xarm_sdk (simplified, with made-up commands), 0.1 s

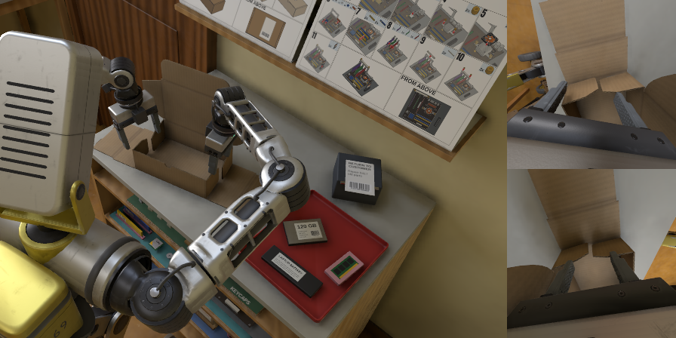R 498 -48 81, -1 11 -99, -100 -7 1, 66. L 465 184 75, 7 -10 -99, 93 -36 10, 87. Base. Camera -212 -483 929, 63 29 -72, 49 -87 7
right.set_servo_cartesian([498.4, -47.8, 81.3, 179.6, 6.2, -86.2])
right.set_gripper_position(510)
left.set_servo_cartesian([464.7, 183.9, 75.5, 174.0, 3.6, 68.5])
left.set_gripper_position(670)
base.move(0.0, 0.0, 0.0)

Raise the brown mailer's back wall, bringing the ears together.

right.set_servo_cartesian([500.6, -48.2, 66.6, 179.9, 5.8, -86.1])
right.set_gripper_position(526)
left.set_servo_cartesian([462.9, 195.2, 89.5, 174.0, 3.6, 67.5])
left.set_gripper_position(667)
base.move(0.1, 0.0, 0.0)
